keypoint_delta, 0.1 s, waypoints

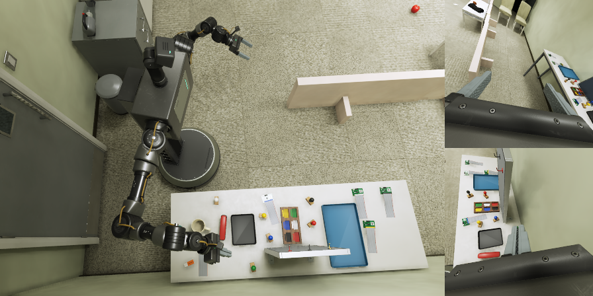R 3 1253 -69, 69 68 -26, 1 -36 -93, 2. L 137 1423 1076, 87 41 -29, -19 -26 -95, 110. Base. Camera 1754, -2 95 31, 100 2 0

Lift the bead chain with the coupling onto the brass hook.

R506500501500501497500504506 L502502502500500500500500500 B525502580
